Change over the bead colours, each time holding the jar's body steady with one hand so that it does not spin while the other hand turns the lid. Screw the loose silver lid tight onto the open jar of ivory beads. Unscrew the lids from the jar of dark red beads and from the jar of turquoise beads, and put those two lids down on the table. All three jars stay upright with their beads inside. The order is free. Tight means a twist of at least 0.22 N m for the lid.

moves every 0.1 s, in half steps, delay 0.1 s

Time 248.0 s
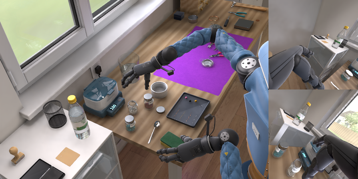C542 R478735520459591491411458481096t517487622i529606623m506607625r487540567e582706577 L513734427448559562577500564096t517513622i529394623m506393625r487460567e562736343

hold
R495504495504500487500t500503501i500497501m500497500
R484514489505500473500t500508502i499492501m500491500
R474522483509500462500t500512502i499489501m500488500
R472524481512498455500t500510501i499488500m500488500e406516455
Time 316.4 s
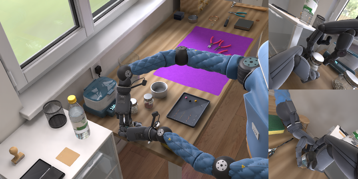C542 R466755484500600500484500401035t518517624i525568625m506569624r486543556e535712541 L466767486466544583593500538039t516481623i526427624m506424623r486457557e559736400

R503500504500472500500
hold
hold
Rt499516497i499488497m500491497
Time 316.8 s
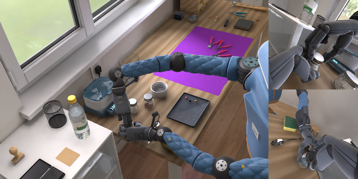C542 R466755484501600499514499401035t518517624i525568625m506569625r486543556e531712532 L465767486466544583593500538039t516481623i526427624m506424623r486457557e559736401

Rt499507499i500494499m500496499
Rt500499500i500501500m500501500
hold
Rt500498500i500501500m500501500
Rt500497500i500501500m500501500
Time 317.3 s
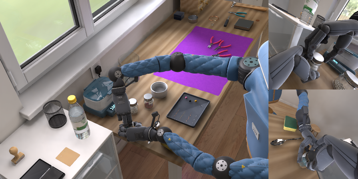C542 R466755484500600499513499401039t517516624i526571626m506572625r486543556e531712532 L465767486466544583593500538039t516481623i526427624m506424623r486457557e558736400

Rt500495500i500502500m500503500
Rt500492500i501512498m500510499r500498504
Ri501515498m500513499r500497506
R504498499t500497500m500512499r500498508
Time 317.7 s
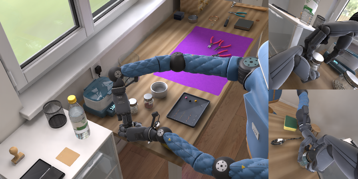C542 R466755485500600499513499401049t517511624i526576626m506577625r487542557e531712532 L465767486466544583593500538039t516481623i526427624m506424623r486457557e558736400

Rt500501500i500503500m500509499
Ri500497501m500507500r500500504
hold
Ri500498500
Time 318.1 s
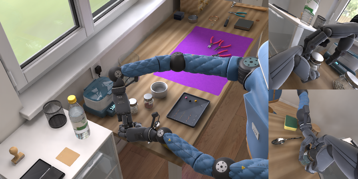C542 R466755485500600500513500401060t517509624i527586625m506585624r487540565e531712533 L465766485466543583593500538039t516481623i526427624m506424623r486457557e558736399

Rm500504500r500500501
R503494495502518500500t499501500
R503492495502544500500m500503501
R501492496500566502500e532494559
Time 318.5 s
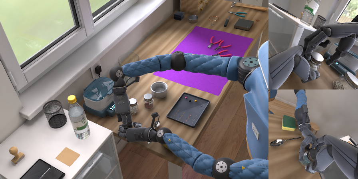C542 R466755485501600501503500400059t517509624i527584625m506586624r487540567e532712534 L465767485466543584593499538039t516481623i526427624m506424623r486457557e558736399

R501496496500578502500m500502501e536486562
R502498498500582502500m500502501
R502498498500578500500m500501501
R502496498498572500500 L506496501
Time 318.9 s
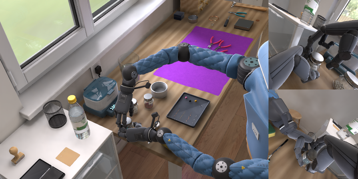C542 R466755485500600501448501415059t516510624i527584625m506586625r487540567e540710548 L465767485466544584593499538039t516481623i526427624m506424623r486457557e558736399

R502494498498572500500m500499500
R504496497500572500500m500498499e500480500
R502496498500572500500m500497499
R502496498500574500500
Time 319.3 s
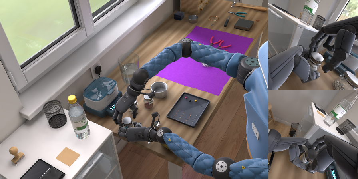C542 R466754485501600500411501454057t516510624i527582625m506585625r487540567e543706552 L466767486466544583593500537039t516481623i526427624m506424623r486457557e558736399

R502498498500582500500m500499500e476490468
R502494498502590502500
R502494498502596500500
R502496498500602500500e455492425
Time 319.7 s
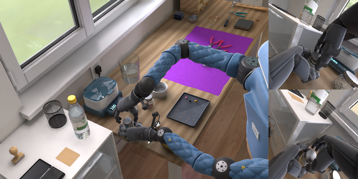C542 R466754485500600500401500517057t516510624i527584625m506584624r487540567e539704546 L466767486466544583593500538039t516481623i526427624m506424623r486457557e558736400

R502496500500604500500
R502494500502604500500
R504498497502604498500e462502399
R504498497502594498500e472486406
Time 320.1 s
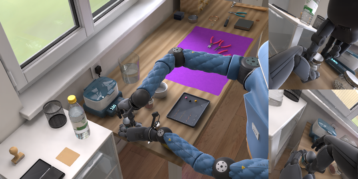C542 R465754485500600499443500582057t517510624i527584625m506584624r487540567e529703530 L466767486466544583593500538039t516481623i526427624m506424623r486457557e558736400

R504496499502556500500
R504494499
hold
hold
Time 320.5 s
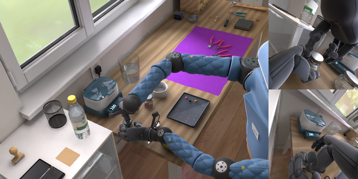C542 R466754485500600500474500597057t517510624i527584625m506584624r487540567e526701518 L466767486466544583593500538039t516481623i526427624m506424623r486457557e558736400

hold
hold
R502498500
R502500500
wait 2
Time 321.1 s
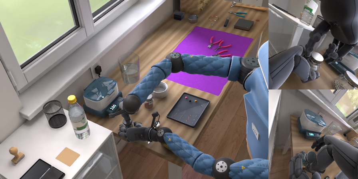C542 R466754485500600500474500596057t517510624i527584625m506584624r487540567e526701518 L466767486466544583593500538039t516481623i526427624m506424623r486457557e558736400

Ri500499500
Rt500506500i499494500m500494500
Rt500512500i499488500m500488500
Rt500512500i499488500m500488500
Rt500498500i499488500m500488500
Rt501501500i500501500m500501500
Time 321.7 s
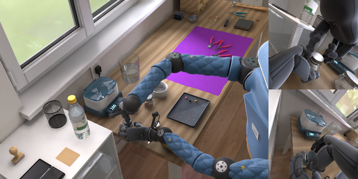C542 R466754485500600500474500596040t516517624i526573625m506573624r487540567e526702518 L466767486466544583593500538039t516481623i526427624m506424623r486457557e558736400

Rt501513498i500499499m500499499r500500498
Rt502526494i500496498m500497497r500500497
Rt502526494i499491498m500492497r500500497
Rt502526494i499485497m500487496r500500497
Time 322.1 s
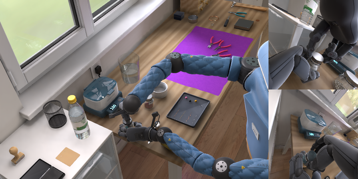C542 R466754485500600500474500596037t517519623i526572624m506572624r487540565e526702518 L466767486466544583593500537039t516481623i526427624m506424623r486457557e558736400

Rt502524494m500486496r500500497
Rt502525494r500500497
Ri499487497r500500497
hold
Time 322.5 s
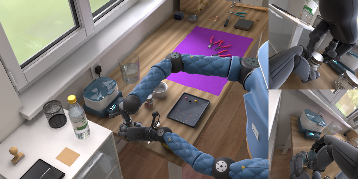C542 R466754485500600500474500596035t517519623i526571624m506571624r487540561e526702518 L466767486466544583593500538039t516481623i526427624m506424623r486457557e558736400

Rm500489497r500501497
hold
hold
R504494499500476500500r500501499e504478511
